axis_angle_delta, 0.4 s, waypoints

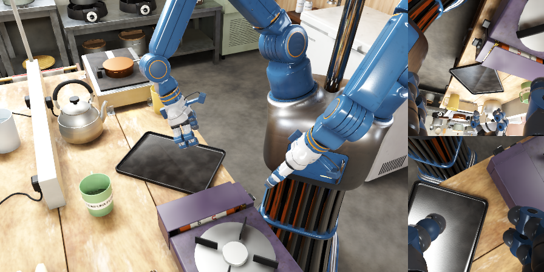R 332 -360 219, -6 43 -90, 97 22 4, 65, tips 0 -45 116, 15 43 117, -15 43 117. L 408 -74 257, -24 -42 -88, 94 -33 -10, 115, tips 0 72 116, 15 -71 117, -15 -71 117. Camera 1059 -55 819, -74 -27 -61, -35 94 1

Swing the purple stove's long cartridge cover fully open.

right position: 1.0 0.8 -5.4; rotation: 0.32 -0.03 -0.95 24.7; gripper: 6.6; thumb: 0.0 0.0 0.0; index: 0.0 0.0 0.0; middle: 0.0 0.0 0.0
left position: -3.3 -1.6 -5.7; rotation: -0.34 0.14 0.93 23.8; index: 0.0 0.0 0.0; middle: 0.0 0.0 0.0
